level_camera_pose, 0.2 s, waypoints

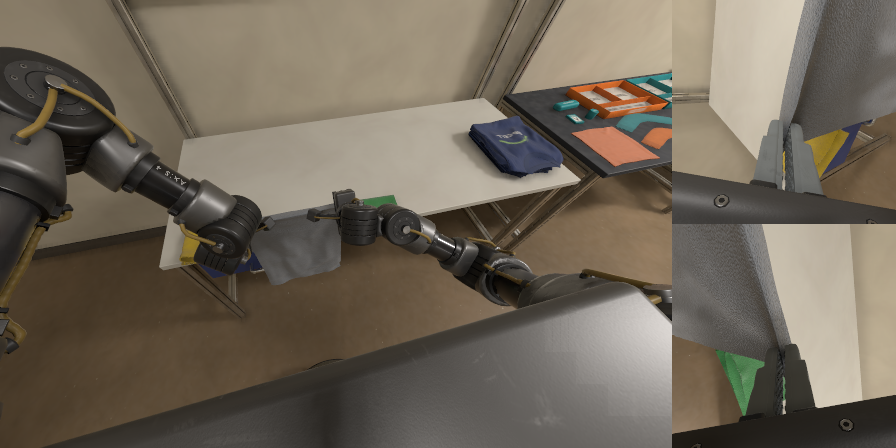R 7 530 438, -18 64 74, -16 -77 62, 5. L -249 530 374, -19 65 74, 16 76 -63, 5. Base. Head -14 54. Camera 1604, 0 81 58, 100 0 0
R502632360482564574484423562005 L438632343481565574516576437005 B500500500 E500500

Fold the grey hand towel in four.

R502643360482568571483427566005 L438642344482569570517573433005
